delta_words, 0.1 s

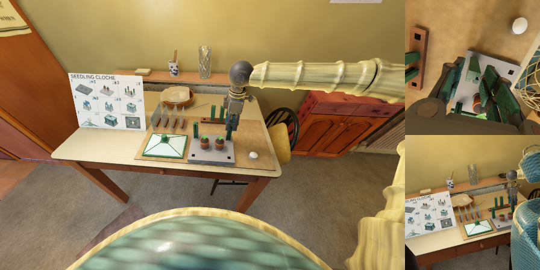R 135 422 482, 0 100 1, -8 1 -100, 38. Camera 1320, 0 72 70, 100 0 0

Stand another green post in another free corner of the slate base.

R left 2 up 27 away 17 ccw 1
